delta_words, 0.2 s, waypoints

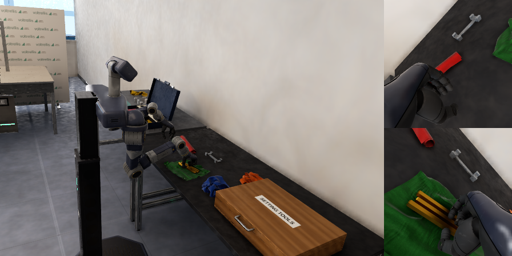R 49 938 1765, 0 100 0, 71 0 71, 10, tips 18 29 107, 17 65 108, 6 44 74, -10 40 66, -21 39 59. L -103 836 2006, 0 100 0, -96 0 -29, 26, tips 15 -26 124, 21 -67 125, 4 -68 125, -13 -68 121, -28 -69 109. Base. Camera 1799, 3 35 94, 100 -8 0

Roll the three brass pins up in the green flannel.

R right 1 up 15 ccw 1 open 1t500500500i500500500m500501499r500500500l500500500 L right 0 close 1t500501500i500500500m500501500r500499501l500500500 B500500500
